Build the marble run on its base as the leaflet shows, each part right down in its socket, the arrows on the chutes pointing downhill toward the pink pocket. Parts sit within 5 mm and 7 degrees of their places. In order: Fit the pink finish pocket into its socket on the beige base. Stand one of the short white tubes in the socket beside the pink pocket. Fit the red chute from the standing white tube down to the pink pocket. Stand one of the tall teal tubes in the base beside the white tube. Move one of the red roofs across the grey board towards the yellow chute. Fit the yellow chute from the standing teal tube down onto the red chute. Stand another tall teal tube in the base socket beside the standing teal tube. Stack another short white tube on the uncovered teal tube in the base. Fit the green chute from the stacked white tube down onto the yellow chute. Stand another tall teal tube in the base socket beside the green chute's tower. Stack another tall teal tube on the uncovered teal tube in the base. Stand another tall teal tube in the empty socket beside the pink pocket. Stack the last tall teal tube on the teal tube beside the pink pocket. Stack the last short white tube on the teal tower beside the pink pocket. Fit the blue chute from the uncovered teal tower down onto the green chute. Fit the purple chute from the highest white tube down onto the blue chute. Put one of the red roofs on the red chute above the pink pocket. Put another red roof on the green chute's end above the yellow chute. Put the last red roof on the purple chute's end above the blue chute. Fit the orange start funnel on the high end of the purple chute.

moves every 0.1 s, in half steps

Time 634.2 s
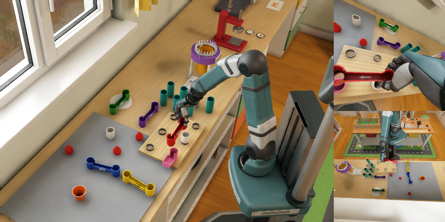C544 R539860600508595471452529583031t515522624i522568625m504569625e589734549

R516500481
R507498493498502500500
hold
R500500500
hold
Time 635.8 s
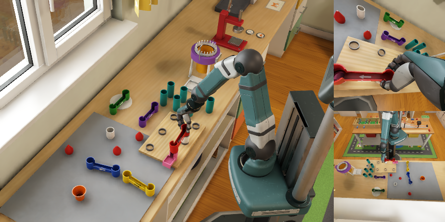C544 R541867597512595470451532581031t515522624i521568625m504569625e585736553

R500512500500498500500
R500506500
hold
hold
Rt500510498i499494498m500496499
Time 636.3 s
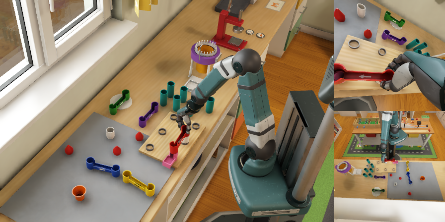C544 R541869597512595470450532580031t515522624i521568625m504569625e584737555

Rt500501500i500500501m500500501
Rt500498500i500502500m500502500
Rt500496500i500504500m500504500
Rt500491500i500512500m500512500
Rt500483500i500520500m500518500
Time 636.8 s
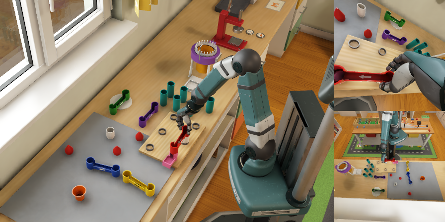C544 R541869597512595470450532580041t515517624i521573625m504573625e584737555

R500500500t500487500i500515500m500514500
Rt500494500
Ri500501500
hold
Rm501500500
hold
R502498498
R502496496
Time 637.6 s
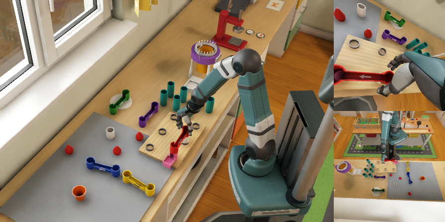C544 R541869597512595470450532580066t515506624i521587626m504587625e584737554

R505492494
R505488494
R505484494
R505482494
R502478496
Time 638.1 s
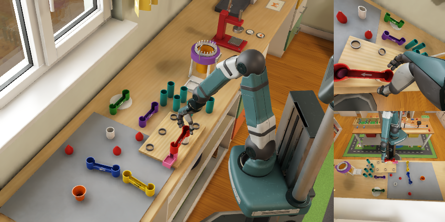C544 R542865595512595470450532580066t515506624i521587626m504587625e587735551

R502472498
R505462510502502500500
R516454528504506502500
R530460551508512503500
R547478577512516505500
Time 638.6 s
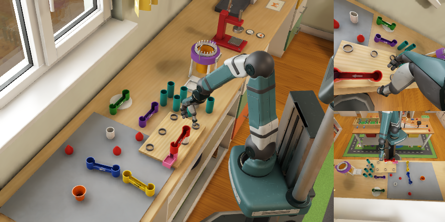C544 R547856603508596473454528584066t515506624i521587626m504587625e593732546

R556494595514520505500
R559502602516520505500
R561508602516518503500
R563510602518516502500
R563512602518516502500
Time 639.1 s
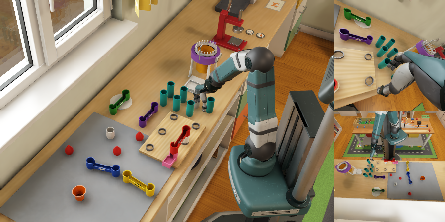C544 R560857629501599485468514594066t515506624i521587626m504587625e595735555

R563512602518514502500
R560510596518512500500
R555508585516510499500
R544506568512508499500
R532504549508506499500
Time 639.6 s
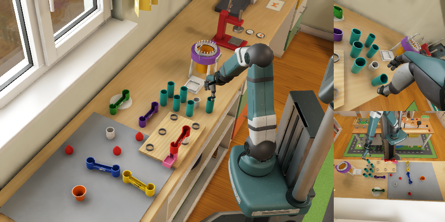C544 R573859651500600497477503597066t515506624i521587626m504587625e597740567

R519502530506502499500
R511502515
R505500507502500500500
hold
hold
hold
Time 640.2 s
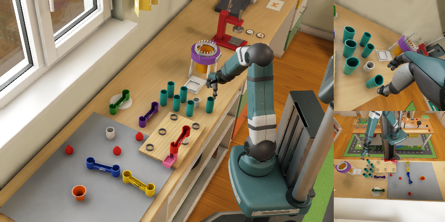C544 R575859654500600500478500598066t515506624i521587626m504587625e598741569

hold
hold
R500516500t500505500i500496500m500495500
R500532500
R502548500i500496500m500495500
R502554500t500504500i500496500m500495500
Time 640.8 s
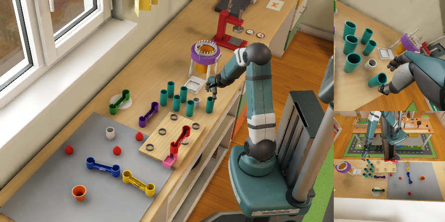C544 R575866654500600500478501598057t515510624i521583626m504582626e597743573

R500552500t500504500i500495500m500495500
R500544500t500504500m500495500
R500530500t500504500i500495500m500495500
R500520500t500504500i500495500m500495500
Rt500504500i500494500m500495500
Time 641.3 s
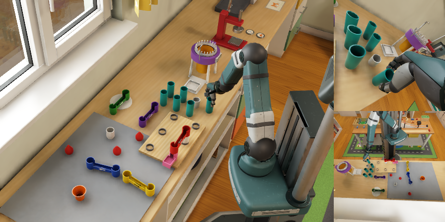C544 R575875654500600500478501598044t515516625i521576626m505575626e595748580

Rt500504500i500494500m500495500
Rt500504500i500494500m500495500
Rt500504500i500494500m500495500
Rt500505500i500494500m500494500
Rt500501500i500494500m500494500
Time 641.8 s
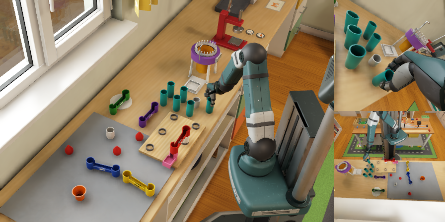C544 R575875654500600500478500598033t515520625i521568626m505568626e595749580

Rt500504499i500497499m500499499
Rt501512498i500493498m500498499
R500498500t502521495i499490496m500496497
R500488500t502522495i499488497m500494498
R500474498t502521495i499486496m500493498
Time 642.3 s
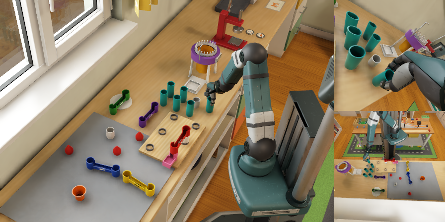C544 R575874654500600500478500598030t515522624i521567625m504567625e595748580

R493456485
R483444470500496502500t501520495m500492497
R469444447500492502500
R458452430498490502500
R451466419496488502500
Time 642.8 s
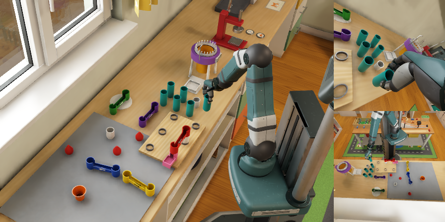C544 R568861642499600499473500596030t515522624i521567625m504567625e596739566

R449480415496486502500
R451492419496486502500
R456500430496488502500
R466508449498490502500
R477510466498494502500
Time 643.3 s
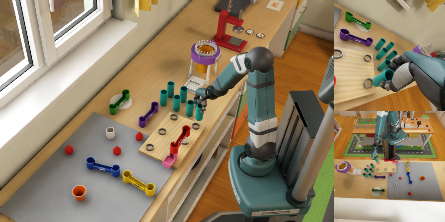C544 R559860625498600497463502593030t515522624i521567625m504567625e595735555

R486508481498496502500
R491504489
hold
hold
hold
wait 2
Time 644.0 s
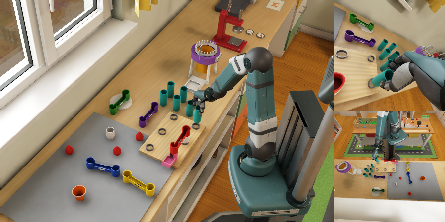C544 R557861623498600496461503592030t515522624i521567625m504567625e594735555

R498514502498502500500
R498528504496504502500
R498534504
R500528502
R500522500t500520495m501493498
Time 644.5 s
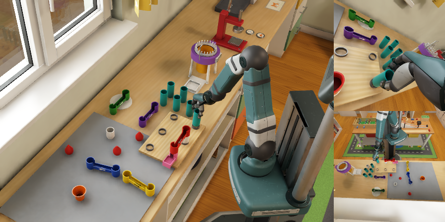C544 R556867623497600494463504593030t515522624i521567625m504567625e591737561

R500518500
R500516500
R500514500
R500510500
hold
hold
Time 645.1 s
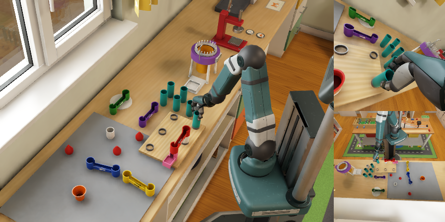C544 R556870623497600495463504593030t514522624i521567625m504567625e590739564

R500502500t500510498i500493498m500496499
R500500500t500501500i500500501m500499500
Rt500498500i500502500m500502500
R500496498t500496500i500504500m500504500
R500486498t500491500i500513499m500513500
R498474500t501481499i500522499m500521499
R484460495500498502500t501487500i500517500m500517500
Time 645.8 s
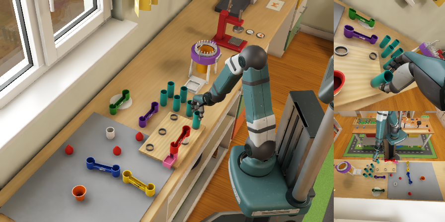C544 R556868623497600494463504593052t514512624i522579626m504579626e591738561

R463454489500498504500t501493500
R436462478499496508500i500501500m500502500
R414478472499494512500t500501500
R402490469497492514500
R399498467497494514500
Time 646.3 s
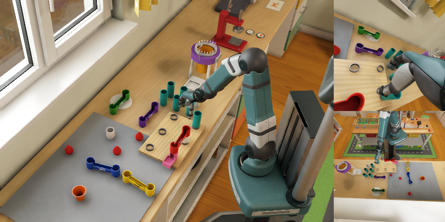C544 R539860618490599493459502591068t515505624i522588625m504588625e589736555

R399502465497494516500
R399508465497494516500
R399512467495496516500
R399516465495496514500
R399518465495496514500
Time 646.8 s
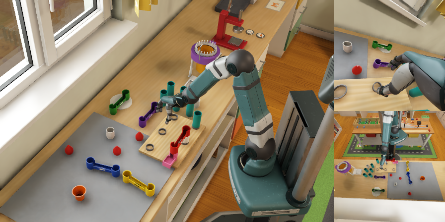C544 R513862609478597488454500589068t515505624i522588625m504588625e577740556

R403522467495498514500
R412524470493498513500
R424524473495500512500
R443520481495500510500
R463514487
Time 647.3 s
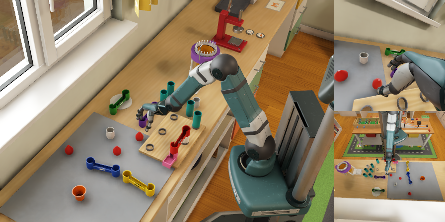C544 R492868603468593483453500588068t515505624i522588625m504588625e565747558

R481508492
R490504495500500502500
hold
hold
hold
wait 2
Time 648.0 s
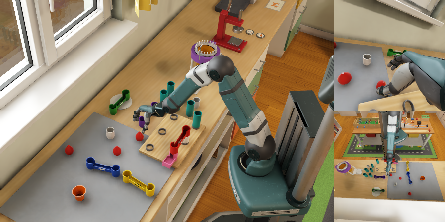C544 R489869601467593482453500588068t515505624i522588625m504588625e563748559

R500518500t500505500i500495500m500495500
R500536500
R500556500t500505500i500495500m500495500
R500564500t500505500i500495500m500495500
R502560498t500505500i500495500m500495500
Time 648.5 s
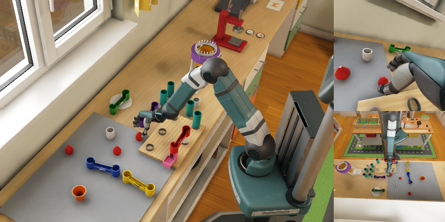C544 R489879601467593482453500588057t515510624i521582625m504583625e558754563

R500548500i500495500m500495500
R500534500t500504500i500495500m500495500
R500522500t500504500i500495500m500495500
R502510500t500504500i500495500m500495500
R502504500t500504500i500495500m500495500
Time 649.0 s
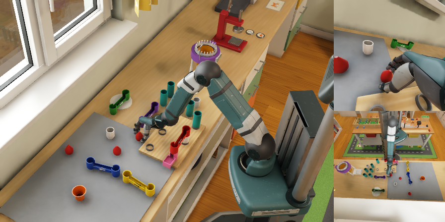C544 R489887601467593482453500588043t515517624i521574625m504575625e553760565

Rt500504500i500495500m500495500
Rt500504500i500495500m500495500
Rt500504500i500495500m500495500
Rt500501500i500494500m500495500
Rt500503499i500498499m500499499
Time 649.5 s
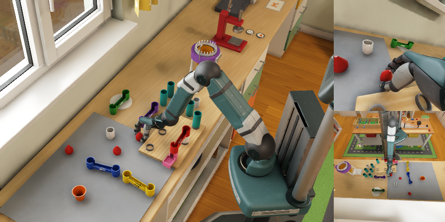C544 R489887601467593482453500588034t515520625i522568626m504568626e553760566

Rt500512498i499494498m500498499
R500498500t501520496i499491497m500496498
R500486500t501521495i499488497m500494498
R498472496t502520495i499487497m500493498
R498456478500496500500m500492498
